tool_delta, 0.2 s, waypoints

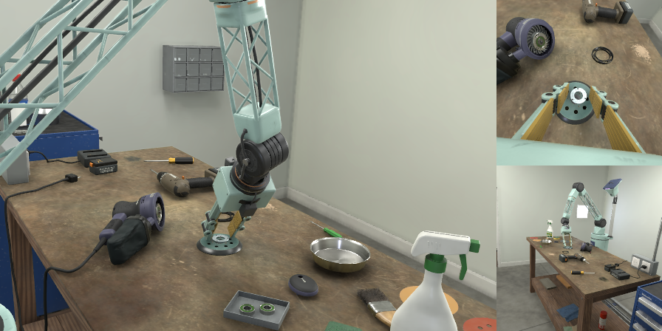R -43 538 1227, -26 79 56, 91 0 42, 57. Base. Camera 579, 1 28 96, 100 -5 0

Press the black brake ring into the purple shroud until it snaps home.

R510502496500500500500
